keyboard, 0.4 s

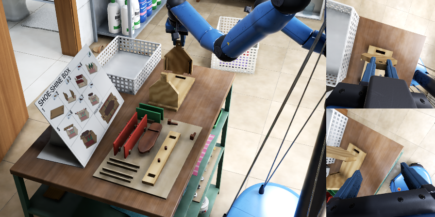R 320 951 1679, -37 91 20, 90 29 33, 94. L 74 943 1690, 9 94 32, 96 0 -27, 26. Base. Camera 1152, 0 61 79, 100 -1 0

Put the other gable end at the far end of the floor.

L> d9 f23 w13 i1 e4 x26
